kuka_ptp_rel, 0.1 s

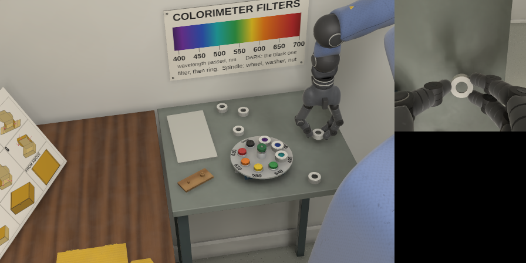R joints 115 45 -123 123 -68 6 -81, 636 -250 52, 0 0 -100, -42 -91 0, 26, tips 0 -25 176, 15 24 178, -15 23 178. Torso joints 651. Camera -438 681 1226, 69 -33 -64, -47 -88 -5

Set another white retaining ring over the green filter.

PTP_REL {A1 -0.01, A2 -2.20, A3 1.60, A4 0.94, A5 -0.22, A6 0.60, A7 7.34}
GRIP(11.7)
SET_torso({t1 1.2})
